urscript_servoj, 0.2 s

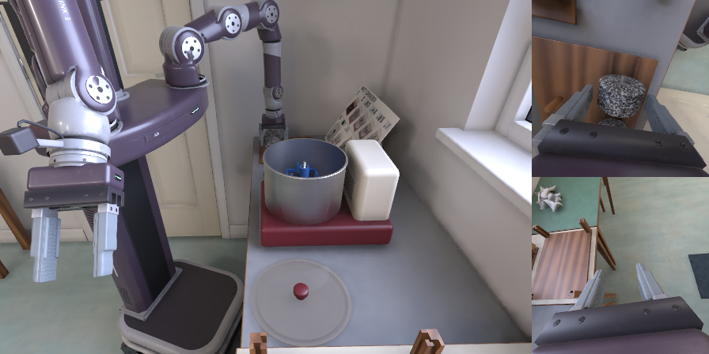R joints 36 -19 59 115 -128 25 -29, 310 -461 350, 31 -63 -71, -90 -44 0, 56. L joints 61 71 1 106 -2 2 51, 232 503 61, 0 0 -100, -94 -34 0, 92. Torso joints 774. Base. Camera 613 -611 628, -30 79 -53, 94 34 -2
servoj([0.6307, -0.3303, 1.0285, 2.0006, -2.2304, 0.4320, -0.5045]) # right
rq_move(104) # right
servoj([1.0707, 1.2459, 0.0186, 1.8434, -0.0353, 0.0294, 0.8854]) # left
rq_move(6) # left
set_torso([0.774])
set_base([0.000, 0.000, 0.0000])

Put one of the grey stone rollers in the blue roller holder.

servoj([1.0704, 1.2623, 0.0554, 1.7998, -0.1077, 0.0163, 0.9582]) # left
